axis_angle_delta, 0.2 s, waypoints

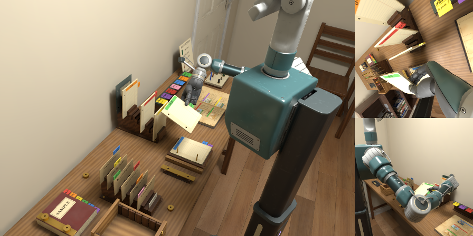R 431 -86 204, -60 79 -15, 35 10 -93, 0, tips 15 38 124, 24 53 125, 7 54 125, -10 42 56, -22 42 51. Base. Camera -276 758 955, 53 -60 -60, -70 -71 9

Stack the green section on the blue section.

position: -3.0 -0.4 -3.5; rotation: -0.37 0.93 -0.03 10.1; gripper: 0.0; thumb: 0.1 1.4 -0.5; index: -0.2 -0.8 -0.3; middle: -0.1 -0.6 -0.3; ring: 0.0 0.0 0.0; little: 0.0 0.0 0.0
base: 0.0 0.0 0.0
